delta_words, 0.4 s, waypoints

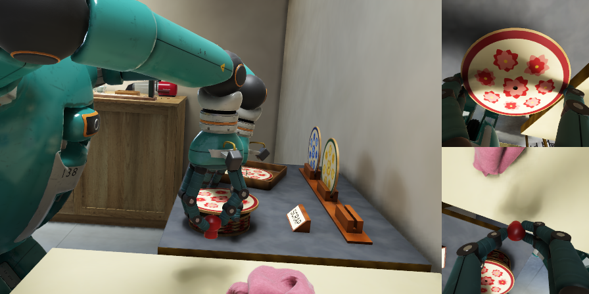R 2 253 654, 0 100 0, -92 0 -40, 20, tips 0 -20 144, 12 18 146, -12 18 146. L 16 288 839, -18 98 -7, 35 0 -94, 126, tips 0 85 140, 12 -85 140, -12 -84 141. Base. Camera 338, 1 20 98, 100 -6 0

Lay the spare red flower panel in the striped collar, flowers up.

R away 1 close 14t500529485i500475488m500474488 L down 14t500496502i500503502m500502502 B499500500
